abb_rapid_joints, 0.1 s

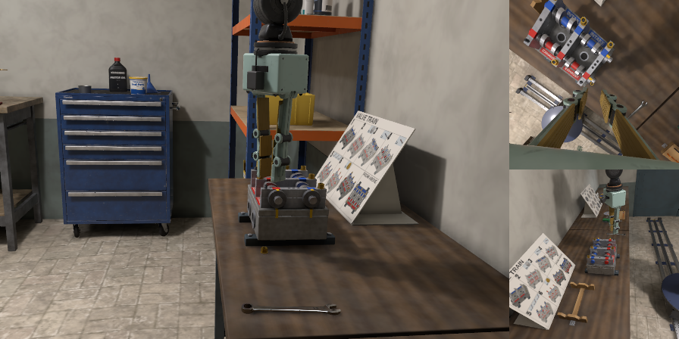R joints 85 40 113 0 26 -26, 85 -707 199, 0 -1 -100, -86 -52 0, 34. Torso joints 224. Base. Camera -879 -543 427, 96 -13 -23, -12 -99 3
MoveAbsJ [85.5,40.5,112.9,-0.3,26.2,-26.4], vmax, fine, tool0;
g_MoveTo 33.8;
Set_torso [224.3];
Set_base [0.0,0.0,0.0];

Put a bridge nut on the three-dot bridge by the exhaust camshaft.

MoveAbsJ [85.7,42.9,114.3,-0.8,22.9,-41.1], vmax, fine, tool0;
